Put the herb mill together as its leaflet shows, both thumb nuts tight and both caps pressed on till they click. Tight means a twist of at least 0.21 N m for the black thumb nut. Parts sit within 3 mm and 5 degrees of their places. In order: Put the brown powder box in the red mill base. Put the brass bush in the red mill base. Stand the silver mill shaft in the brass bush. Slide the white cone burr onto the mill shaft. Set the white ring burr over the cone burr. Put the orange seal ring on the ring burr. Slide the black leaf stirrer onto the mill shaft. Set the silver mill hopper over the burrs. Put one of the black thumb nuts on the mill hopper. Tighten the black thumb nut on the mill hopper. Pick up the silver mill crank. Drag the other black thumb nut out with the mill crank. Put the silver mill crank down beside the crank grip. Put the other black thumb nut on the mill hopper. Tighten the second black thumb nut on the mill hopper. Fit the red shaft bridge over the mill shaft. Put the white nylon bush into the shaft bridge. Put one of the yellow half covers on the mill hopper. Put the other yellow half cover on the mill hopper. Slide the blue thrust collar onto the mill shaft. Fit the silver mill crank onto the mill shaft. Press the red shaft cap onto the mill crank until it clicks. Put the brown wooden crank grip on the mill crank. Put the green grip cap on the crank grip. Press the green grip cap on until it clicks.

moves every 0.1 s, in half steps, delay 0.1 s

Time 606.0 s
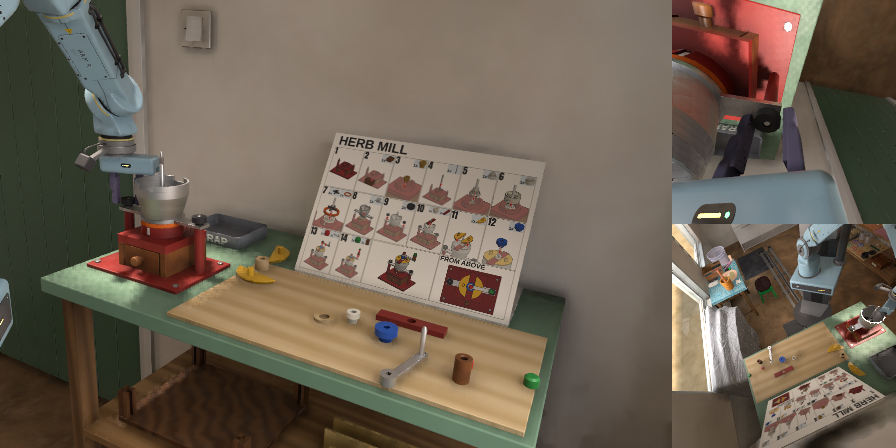C518 R400578511500600500400500494033e392474449

R507500485500386500500
R511500487500388500500
R512500489498394501500
R508500494498434501500
hold
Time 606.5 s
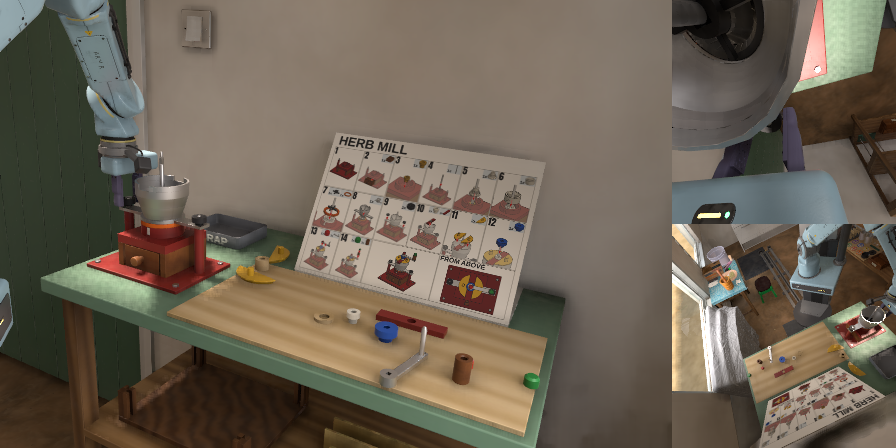C518 R402578508500600500453500412033e404474445

R498500501500498500500
R500500500
R500500500500500500467
R501500502
R502500506500508500500
R496500505500550500500
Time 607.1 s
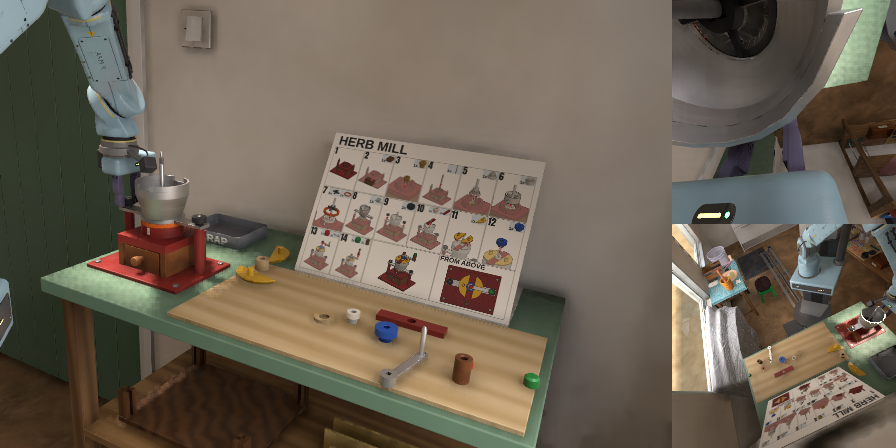C518 R402578508500600500457500410028e405475445

R490500507500592500500
R491500509500612500500
R493500510502614499500
R494500512500616500500
R497500512500616500500
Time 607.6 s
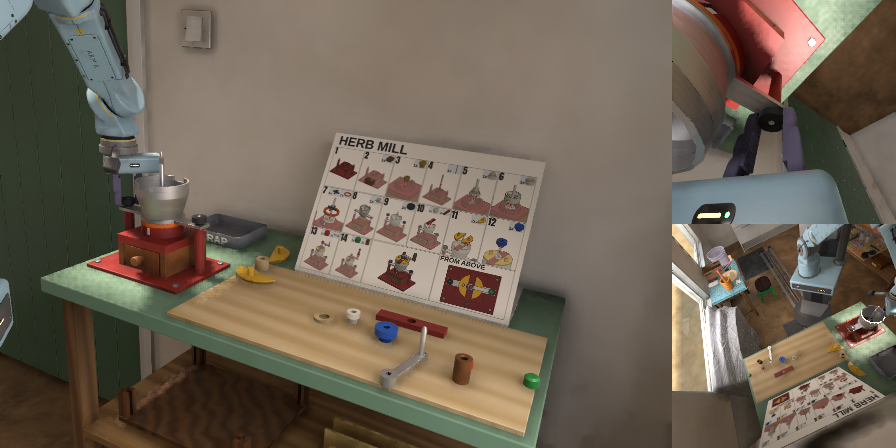C518 R401578510500600500405500468026e397474448

R499500513500616500500
R504500512500614500500e455508516
R505500511500614500500
R507500510500614500500
R510500507500614500500
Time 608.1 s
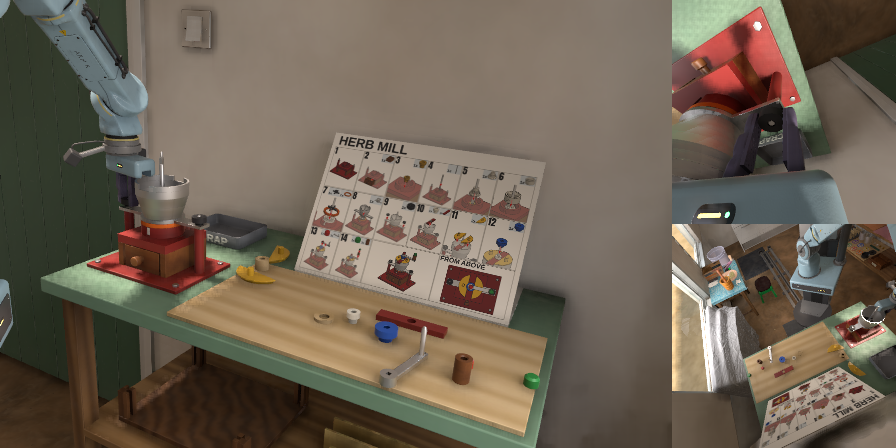C518 R402578514500600500428500570025e385476452

R511500505500614500500
R511500502500614500500
R512500499500614500500
R510500497500614500500
R510500493500616500500
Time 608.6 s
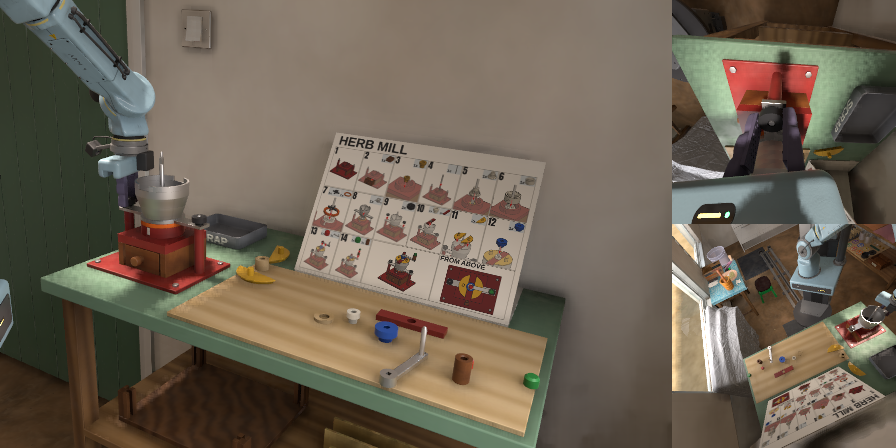C518 R405578515500600500528500596025e376479455

R509500491500614500500
R506500491500606500515
R504498495500564500508
R503498498500514500500
R501498504500454500500
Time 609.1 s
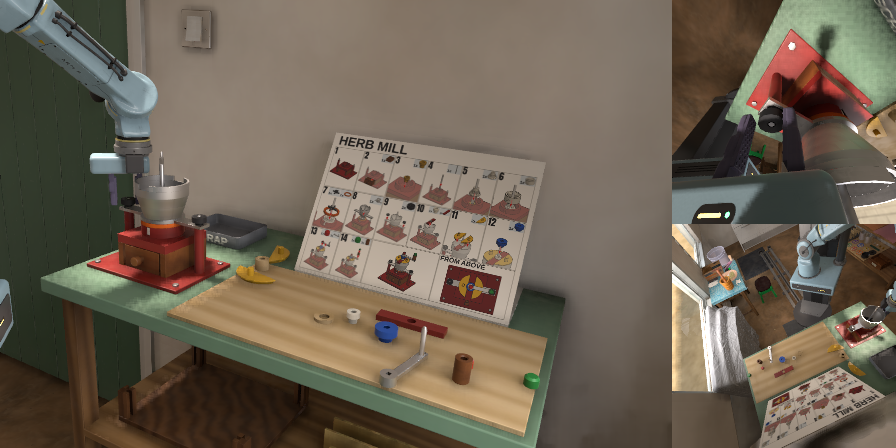C518 R407578513500600500594500534033e367482457

R498500511500408500500
R492500513500388500500
R487500509500386500500
R485500506500386500500
R485498503500386500500
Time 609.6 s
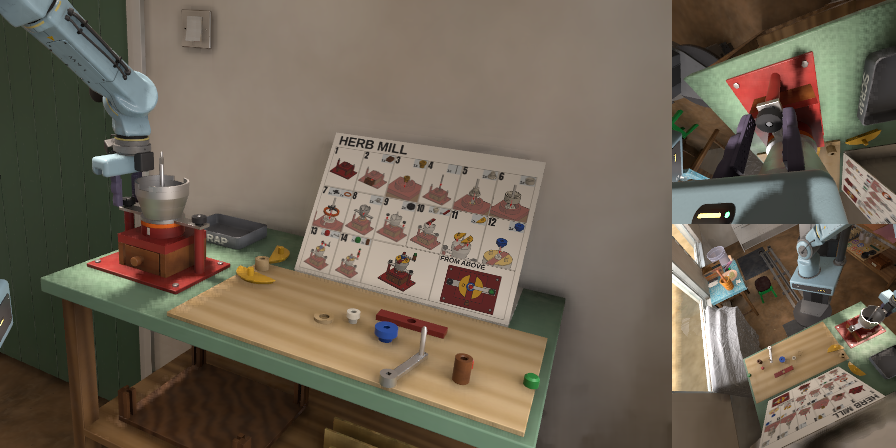C518 R405578515500600500542500591033e375479456

R484498499500386500500e526490491
R485500496499386498500
R487502492500388500500
R487500489500386500500
R491500487500386500500
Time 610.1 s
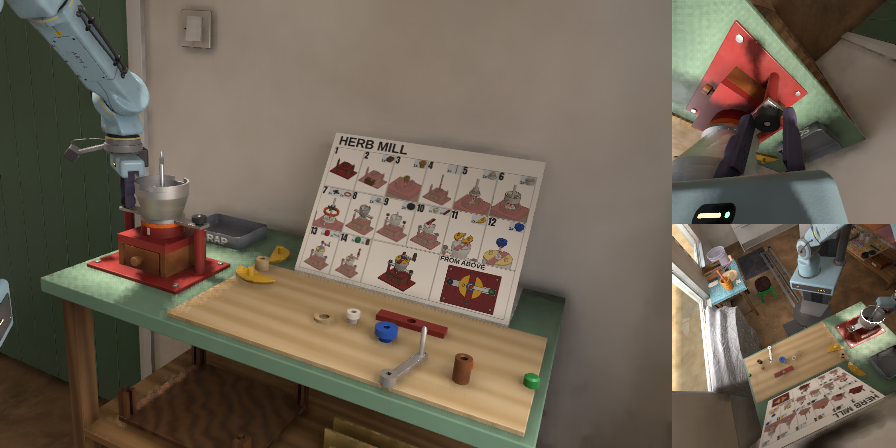C518 R401578515500600500439500579033e384476453

R492500486500386500500
R498500484500388500500
R500500483500386500500
R503500483500386500500
R507500485500386500500
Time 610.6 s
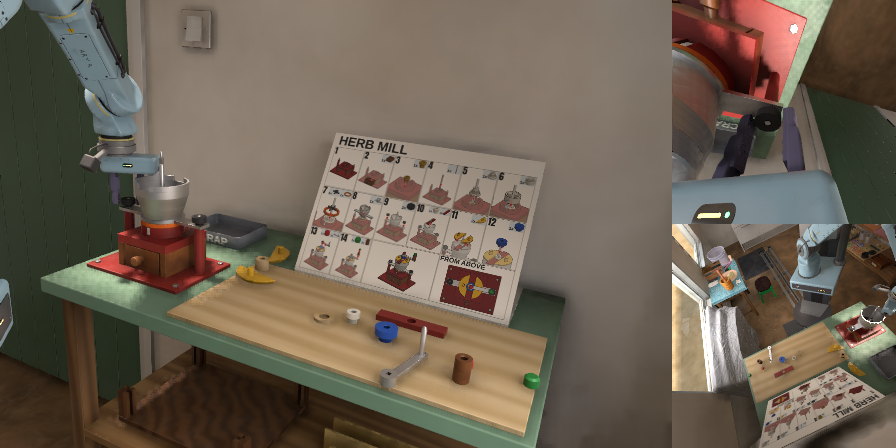C518 R400578511500600500401500483033e394474448

R511500487500386500500
R512502489498394501500
R508500494500436500500
R502500499500478500500
hold
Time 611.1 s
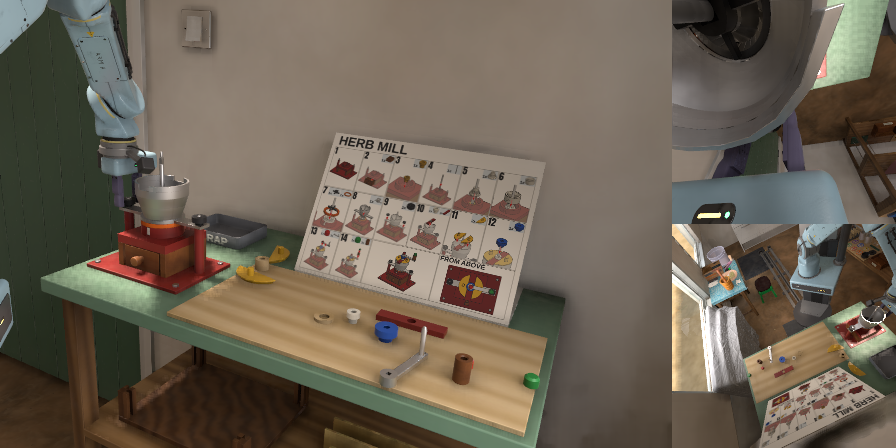C518 R402578508500600500455500410033e405474445

hold
R502500503500502500467
R502500506500508500500
R497500507500548500500
R493500507500592500500
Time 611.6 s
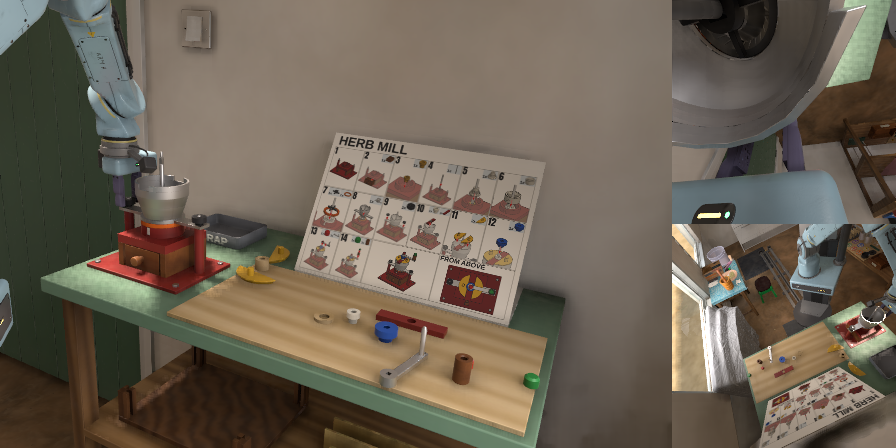C518 R403578508500600500454500411027e405475445

R493500510500612500500
R494500512500614500500
R497500512500614500500
R499500513500616500500
R501500512500614500500e452504515
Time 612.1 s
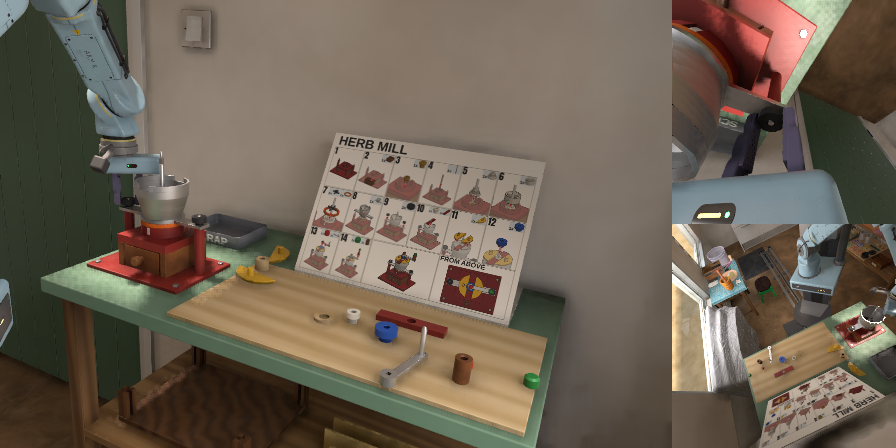C518 R401578511499600500401499489026e395474448

R504498512500612500500e452506515
R507498510499614498500e459508515
R509498509499616498500
R509498506499616498500
R511498505499614498500
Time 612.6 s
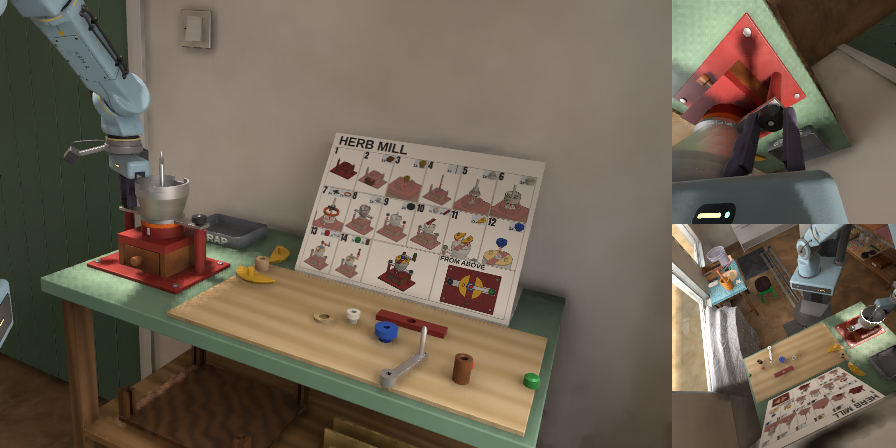C518 R402578514500600500445500583026e384476453

R511498502500614500500
R512498499500614500500
R511498495500614500500
R510498493500616500500
R507498490500614500500
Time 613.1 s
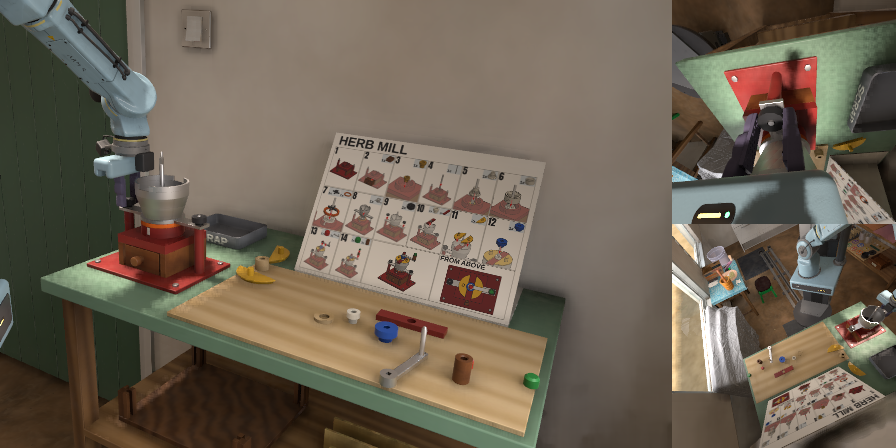C518 R406578514500600500548500588026e374479456

R506498491500606500514
R504498495500564500507
R503498500500514500500
R499500506500454500500
R495500511500408500500
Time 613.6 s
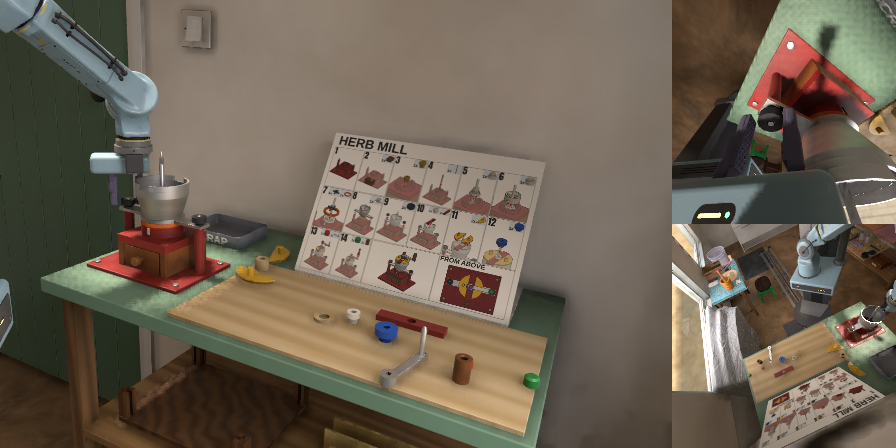C518 R407578513500600500594500535033e367482458

R494498512500390500500
R490498510500384500500
R485500506500384500500
R485500503500386500500
R484500499499388498500
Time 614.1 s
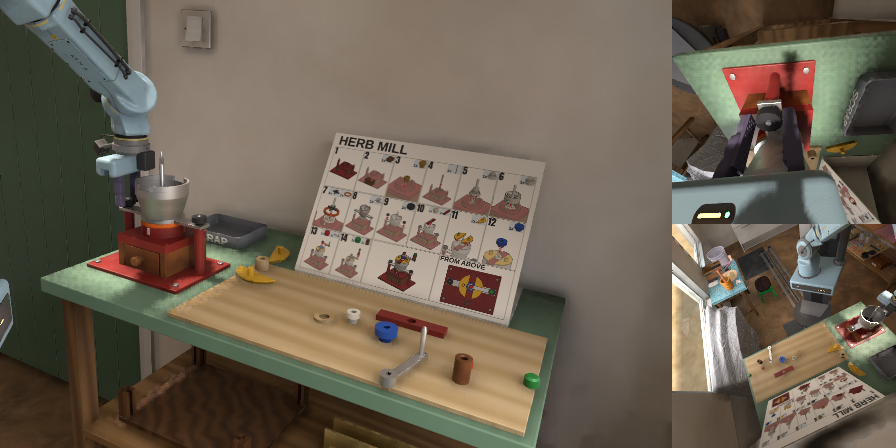C518 R405578516500600501521500598033e377479455

R485500496499386498500
R484500492500386500500
R487500489498386501500e529490486
R491500487500386500500e528492487
R492502486500386500500
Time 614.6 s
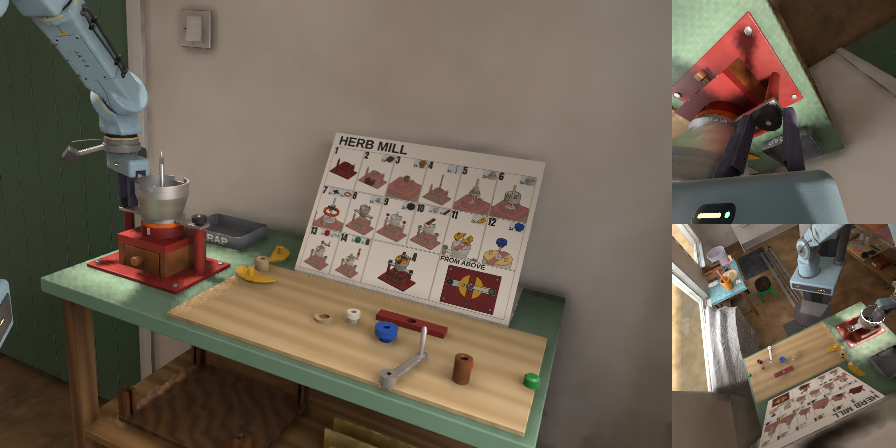C518 R401578514500600500424500565033e386476452

R497500482500386500500
R501500484500386500500
R504500485500388500500
R507500485498386501500
R509500486498386501500
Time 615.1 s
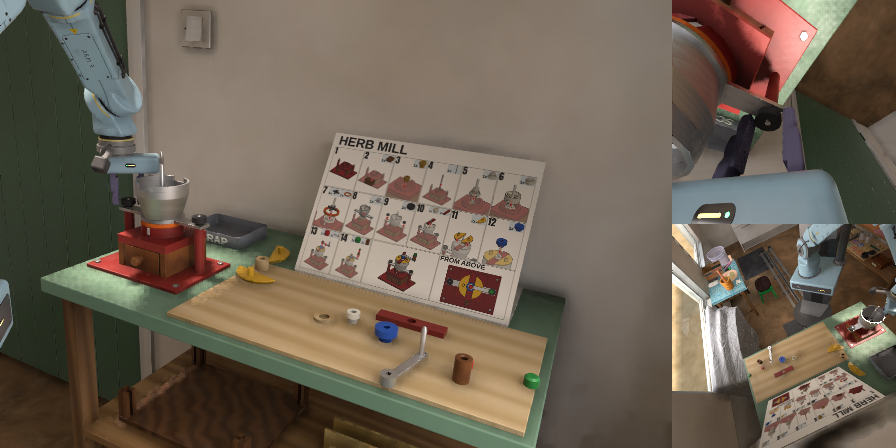C518 R400578510500600500407500462033e397474447

R512502489500396500500
R508500494500434500500
R502500499500478500500
R500500500
hold
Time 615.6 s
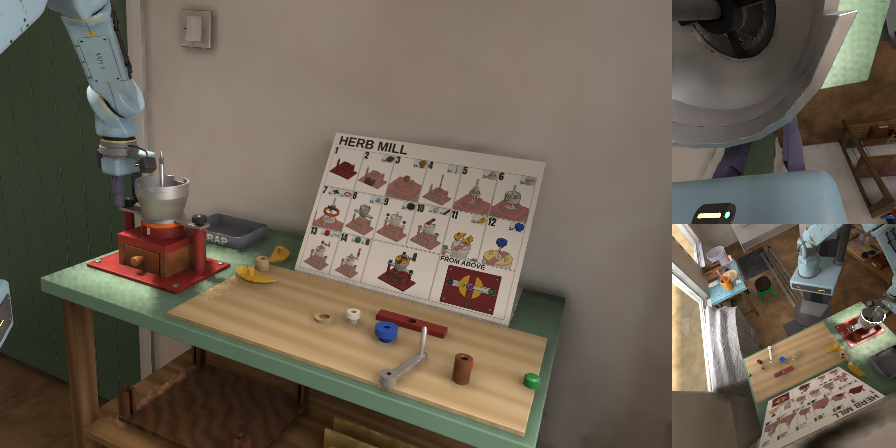C518 R402578508500600500457500410033e405475445

R500500500500502500467
R500500503
R502498506500508500500
R496498505500548500500
R492498506500592500500
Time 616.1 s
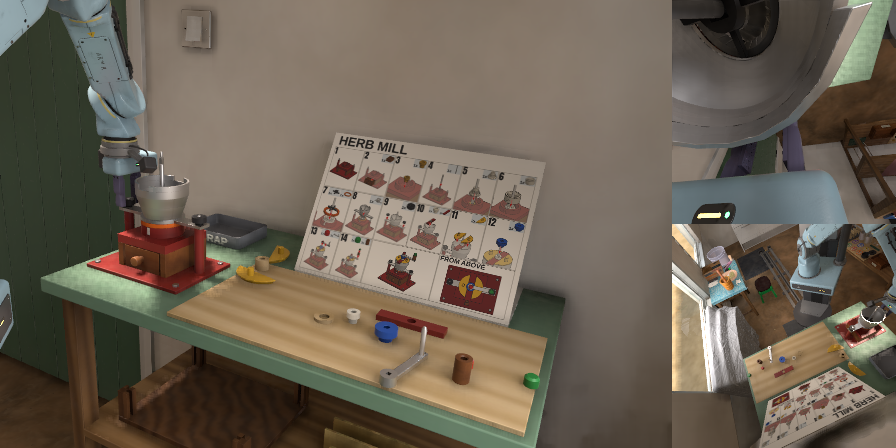C518 R403578508500600500454500411027e405475445

R491498509500610500500
R494498512500614500500
R497498512500614500500
R499498513502614499500
R501498512502616499500
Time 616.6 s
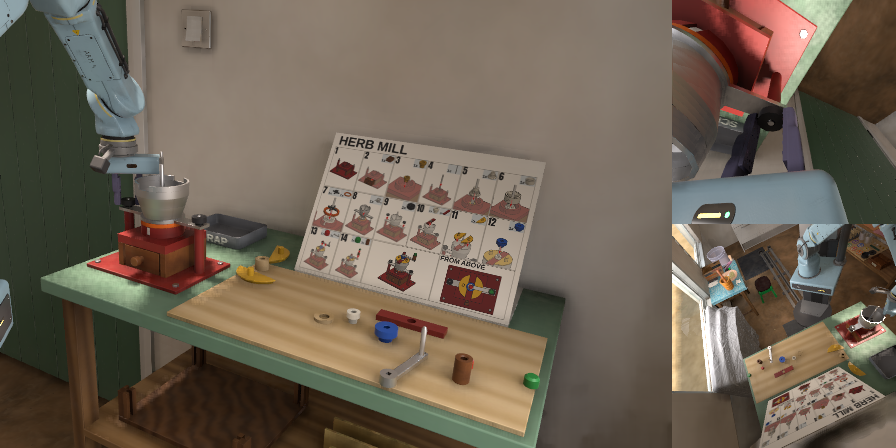C518 R401578511500600500401500489027e395475448

R504498512500614500500
R507498510500614500500e456508517
R509498509500614500500
R511498505500614500500
R511498502500612500500
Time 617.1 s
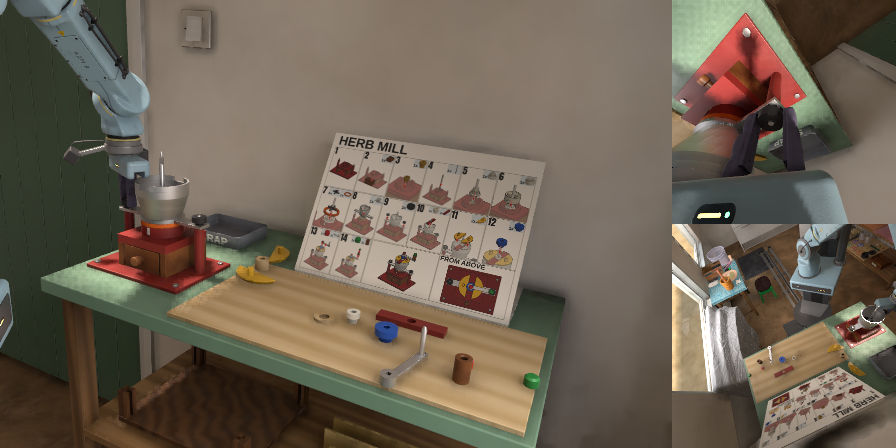C518 R402578514500600500445500584027e384476453

R512498499500614500500
R510498497500616500500
R511498495500614500500
R510498493498612501500
R507498490498614501500
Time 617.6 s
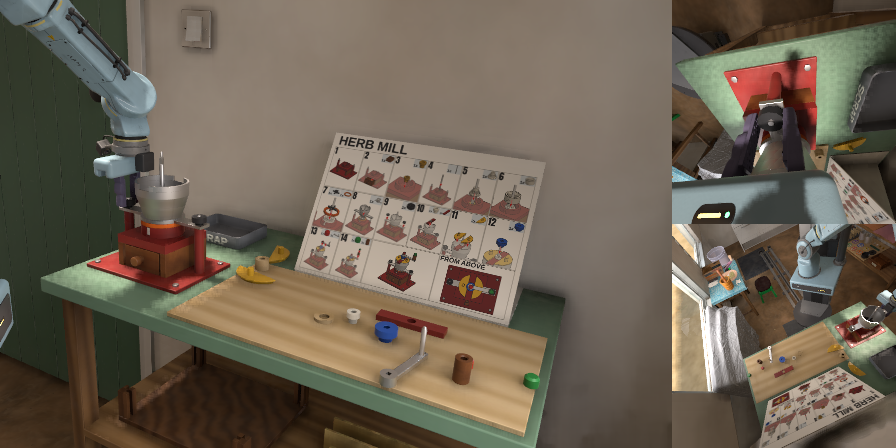C518 R406578514500600501548500587027e374479456

R505498489500606500515
R503498493500566500507
R502498499498514501500
R499498506498454501500
R495500511500408500500
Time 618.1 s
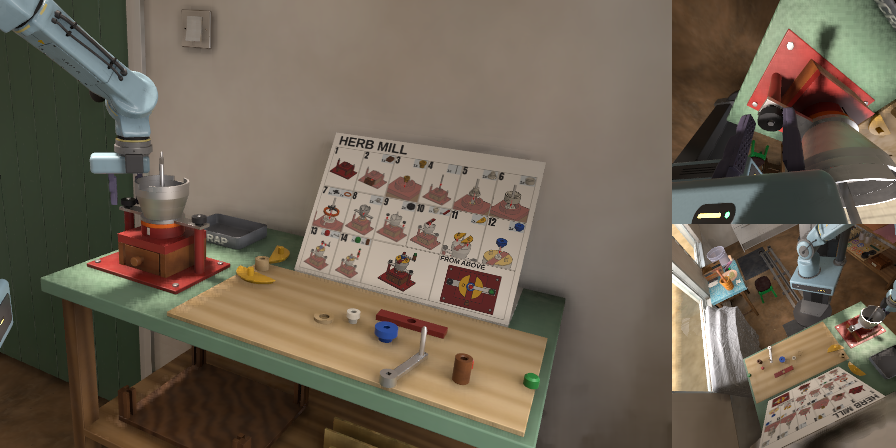C518 R407578513500600501594500535034e367482457

R493500510500390500500
R489500508499384498500
R487500507499386498500
R484500505500384500500
R484500499500386500500
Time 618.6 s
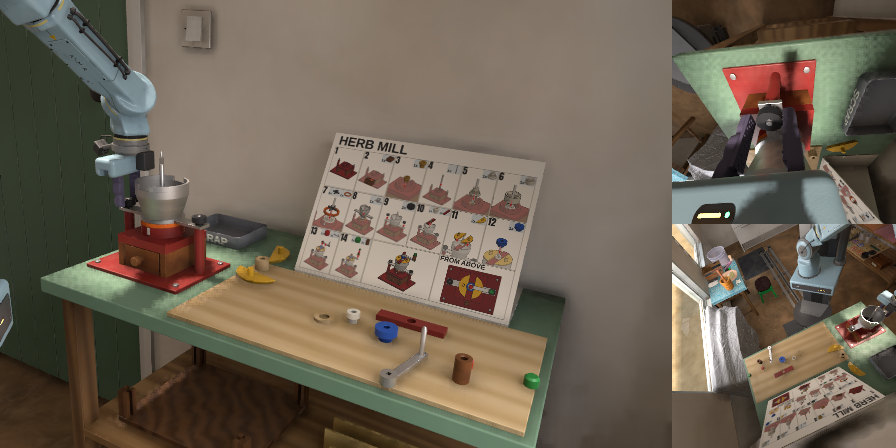C518 R405578515500600500522500598034e377479455

R484500495500386500500
R485500493498386501500
R487500489498386501500
R491500487500386500500e528490487
R494500485500388500500
